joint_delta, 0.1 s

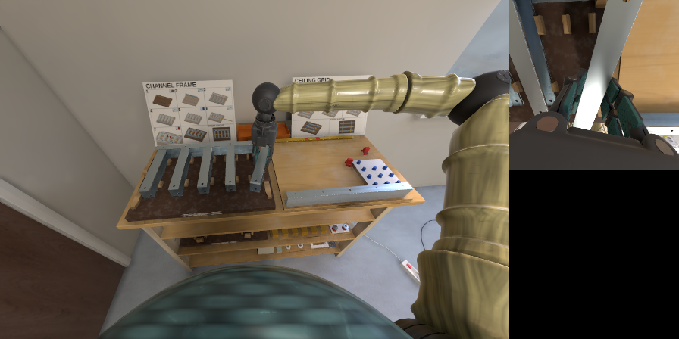R joints 110 36 78 117 105 81 -89, 619 -29 111, -1 3 -100, -22 -97 -3, 34. Torso joints 553. Base. Head 0 46. Camera 131 0 553, 70 0 -72, 0 -100 0

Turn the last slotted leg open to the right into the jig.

R491483512496497499393466 B500500500
